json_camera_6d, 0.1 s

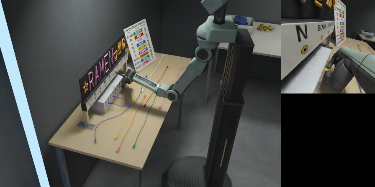R -139 -68 2488, -40 63 66, 32 -58 75, 0, tips 21 42 129, 25 68 132, 8 54 76, -14 52 68. Base. Camera 2305, 0 -81 -59
{"arm": {"position": [-0.139, -0.068, 2.488], "rotation": [-0.859, -0.512, -0.025, 0.324, -0.580, 0.747], "gripper": 0.000, "thumb": [0.021, 0.042, 0.129], "index": [0.025, 0.068, 0.132], "middle": [0.008, 0.054, 0.076], "ring": [-0.014, 0.052, 0.068]}, "base": [0.000, 0.000, 0.000]}

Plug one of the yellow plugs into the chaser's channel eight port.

{"arm": {"position": [-0.139, -0.067, 2.489], "rotation": [-0.859, -0.511, -0.024, 0.324, -0.580, 0.747], "gripper": 0.007, "thumb": [0.021, 0.036, 0.129], "index": [0.024, 0.075, 0.132], "middle": [0.008, 0.053, 0.078], "ring": [-0.014, 0.051, 0.070]}, "base": [0.000, 0.000, 0.000]}
